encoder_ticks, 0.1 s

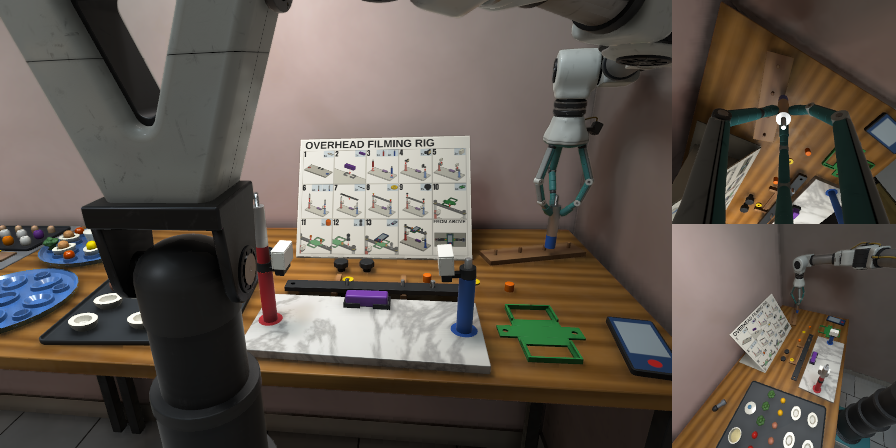R joints 69 58 -77 46 -95 79 -11, 590 -561 922, 0 0 -100, -100 3 0, 17, tips 0 -15 199, 12 7 199, -14 8 199. Torso joints 473. Base. Camera -368 -224 1253, 92 15 -35, 14 -99 -5
2837,2707,1177,2573,964,2949,1926,17,0,-15,199,12,7,199,-14,8,199,473,0,0,2048

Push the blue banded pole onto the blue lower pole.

2828,2810,1178,2792,965,2967,2045,2,0,-5,196,-2,-1,194,-1,1,194,473,0,0,2048
